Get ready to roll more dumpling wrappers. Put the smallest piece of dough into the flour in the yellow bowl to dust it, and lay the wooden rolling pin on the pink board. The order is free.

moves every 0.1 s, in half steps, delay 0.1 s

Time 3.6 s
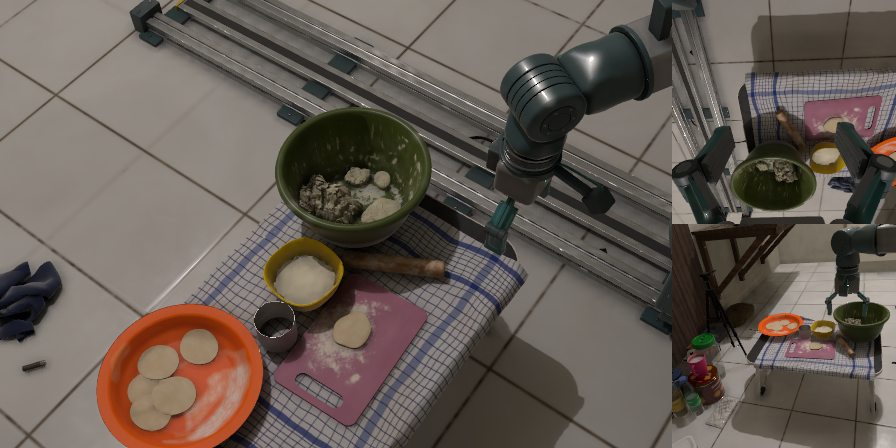C555 R550723407500600500440500420096e573663416

hold
R500506500
R500520500e500520500
R500538500e500538500
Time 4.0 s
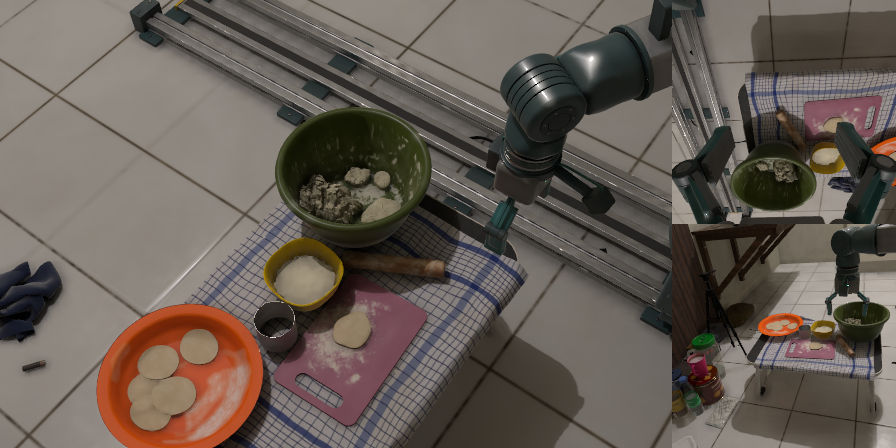C555 R550724407500600500440500420096e573664416

R500554500e500554500
R500560500e500560500
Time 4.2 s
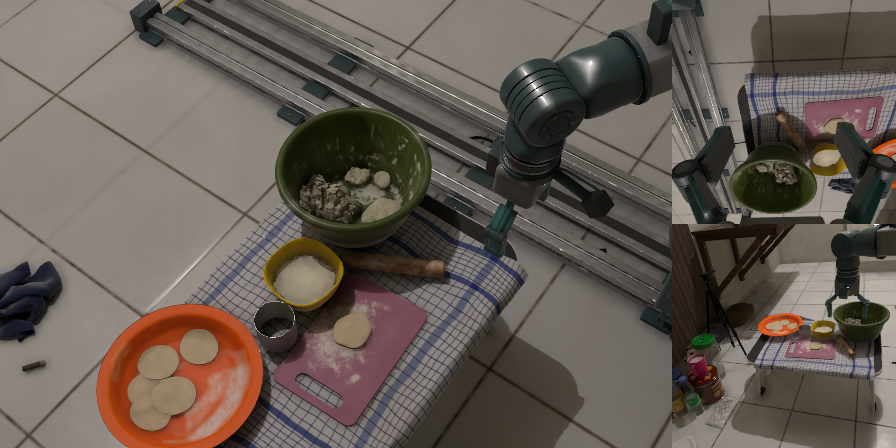C555 R550727407500600500440500420096e573669416

R500558500e500558500
R500546500e498546500
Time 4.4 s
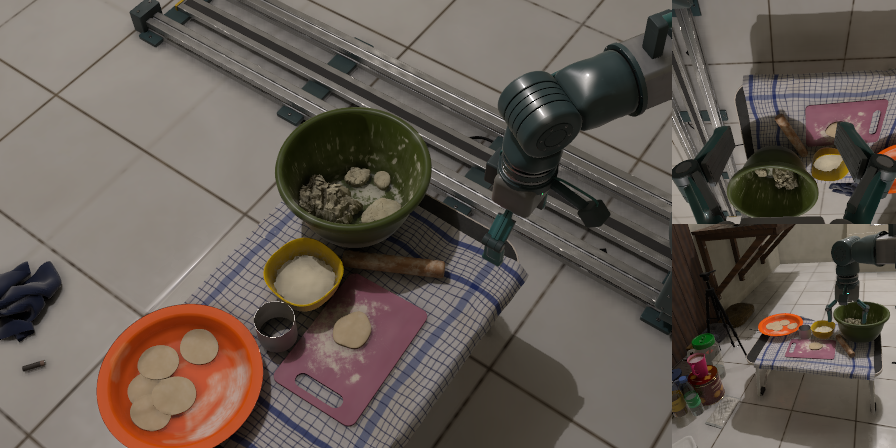C555 R550731407500600500440500420096e573671416

hold
hold
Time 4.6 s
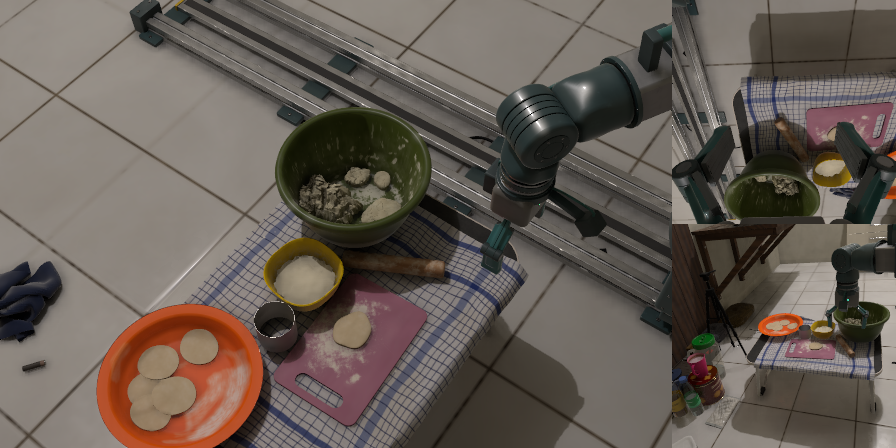C555 R549735407500600500440500420096e573676416

hold
R500502500
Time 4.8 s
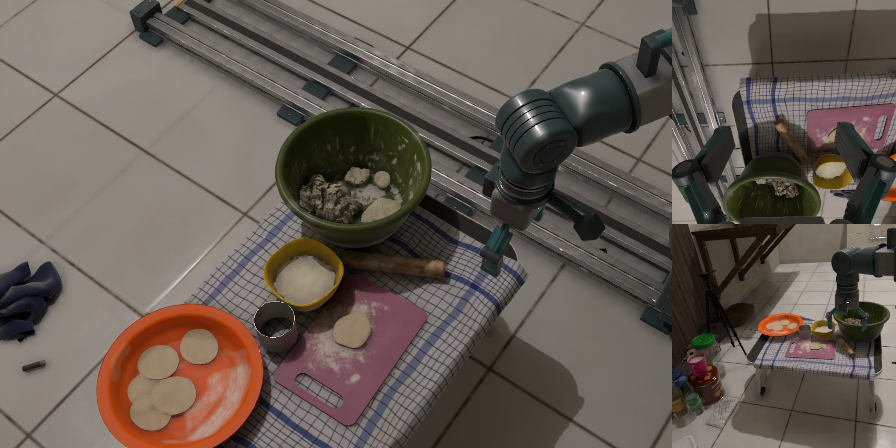C555 R550737407500600500440500420096e573677416

hold
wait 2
R485518515503492507460
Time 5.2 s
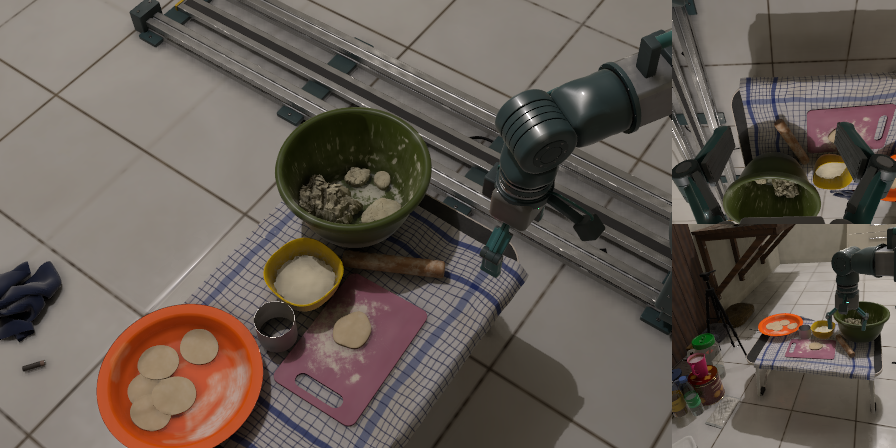C555 R550737407500600500440500420096e573677416

R469534532503482513460
R458548545507472518460
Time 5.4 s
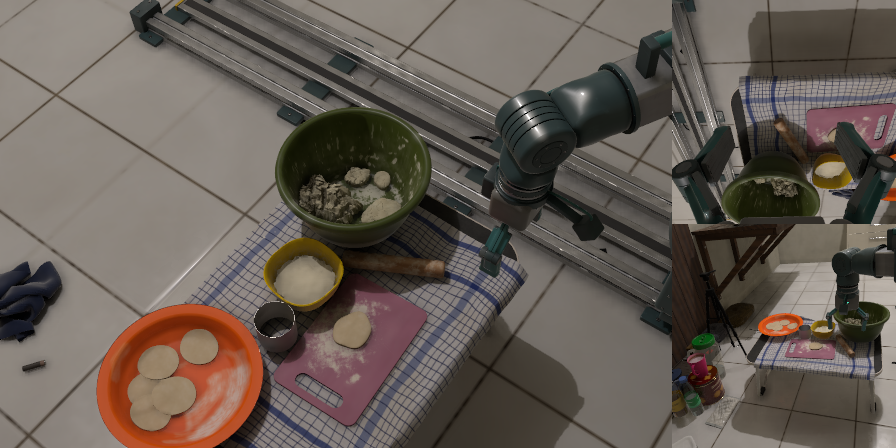C555 R548739409497600501443499418092e573679417

R456550548508468520462
R456552546512464523500
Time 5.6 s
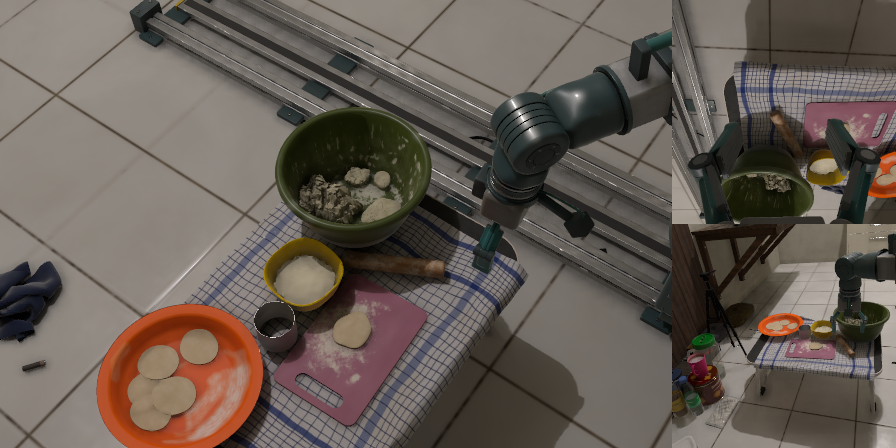C555 R544743413492600502450498413068e572682420

R458554545513464525500
R461556543513464525500
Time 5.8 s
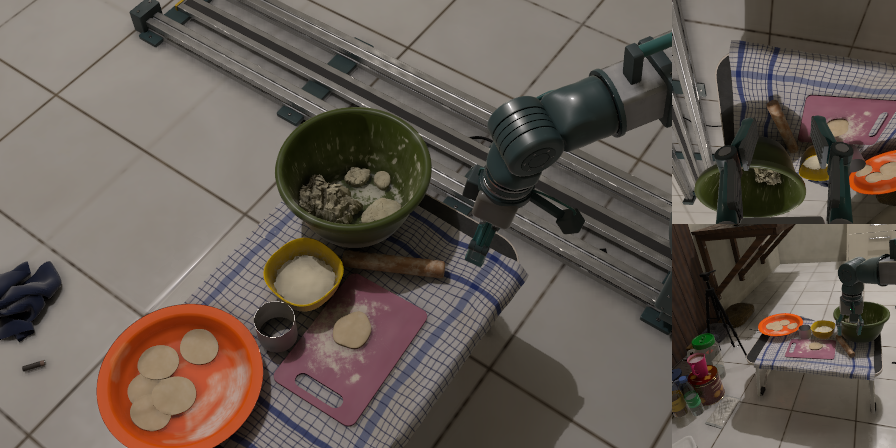C555 R540748417485599504460498408054e572687422

R461556539514464523500
R465558534516466522500
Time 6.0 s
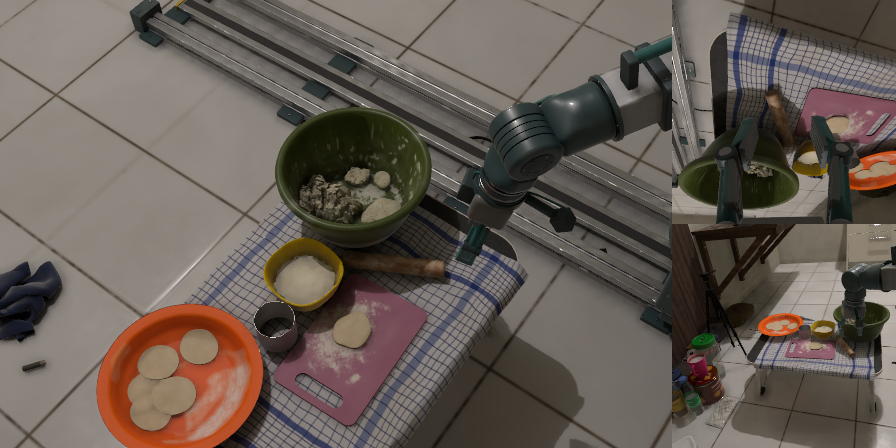C555 R537752420477597506470499405054e573691424

R468558528516468522500
R475562523513476517500
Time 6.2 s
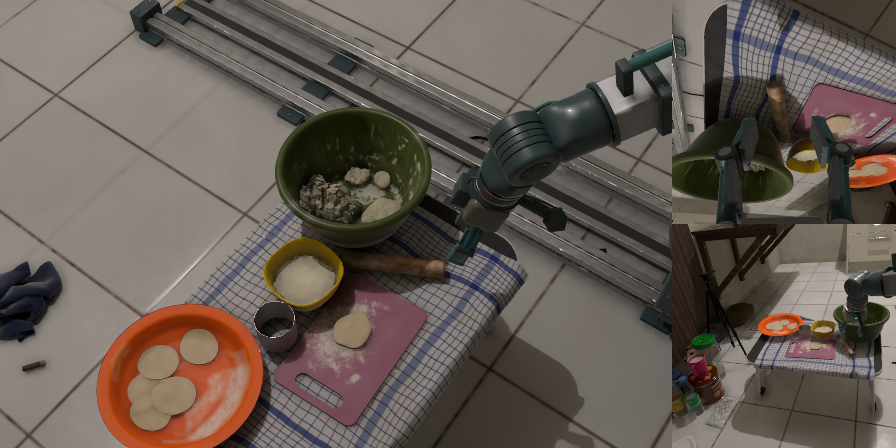C555 R534757423471595508479502402054e574696425

R480560518510482512500
R487544512
